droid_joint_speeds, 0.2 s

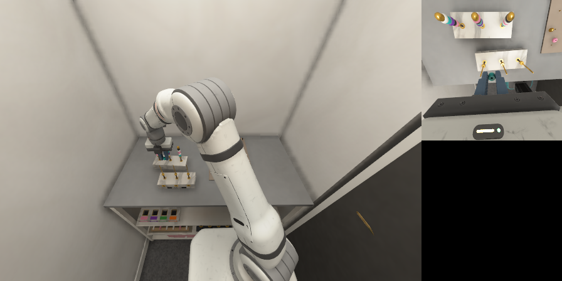R joints -42 30 97 0 53 43, 470 370 1063, 1 0 -100, 0 -100 0, 15. Torso joints 581. Base. Camera 6 148 1617, 72 -2 -69, -3 -100 0

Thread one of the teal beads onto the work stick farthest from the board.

[-0.20, 0.09, -0.11, 0.00, 0.02, 0.20, 0.88, 0.000, 0.000, 0.000, 0.00]
